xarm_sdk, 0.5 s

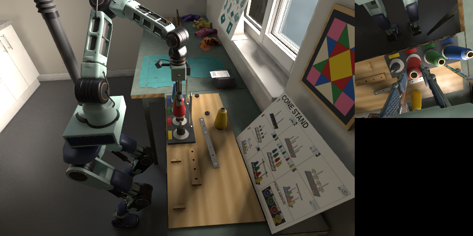R 385 48 171, -1 0 -100, 0 100 0, 40. Base. Camera 352 -696 727, 2 74 -67, 100 -6 -3
arm.set_servo_cartesian([384.7, 48.0, 170.8, 179.8, -0.6, 179.9])
arm.set_gripper_position(248)
base.move(0.0, 0.0, 0.0)

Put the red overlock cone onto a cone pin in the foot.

arm.set_servo_cartesian([384.5, 47.7, 134.9, 179.8, -0.4, 179.9])
arm.set_gripper_position(189)
base.move(-0.1, 0.1, 0.0)
